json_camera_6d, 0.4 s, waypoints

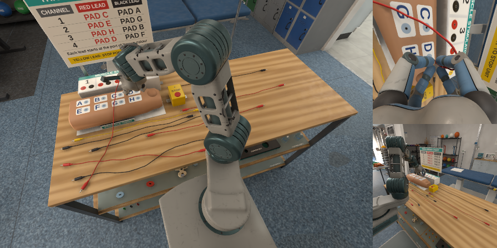R -238 -178 786, -24 3 97, 52 -84 16, 14, tips 0 -15 156, 16 0 158, 0 18 158, -11 0 156. Base. Head -18 56. Camera 1526, 0 -56 -83
{"arm": {"position": [-0.238, -0.178, 0.786], "rotation": [-0.818, -0.546, -0.180, 0.525, -0.837, 0.155], "gripper": 0.014, "thumb": [0.000, -0.015, 0.156], "index": [0.016, 0.000, 0.158], "middle": [0.000, 0.018, 0.158], "ring": [-0.011, 0.000, 0.156]}, "base": [0.000, 0.000, 0.000], "head": [-0.316, 0.975]}

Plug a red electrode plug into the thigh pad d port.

{"arm": {"position": [-0.240, -0.165, 0.805], "rotation": [-0.820, -0.540, -0.187, 0.519, -0.841, 0.151], "gripper": 0.000, "thumb": [0.000, -0.015, 0.156], "index": [0.011, 0.000, 0.155], "middle": [0.000, 0.012, 0.156], "ring": [-0.011, 0.000, 0.156]}, "base": [0.000, 0.000, 0.000], "head": [-0.314, 0.974]}
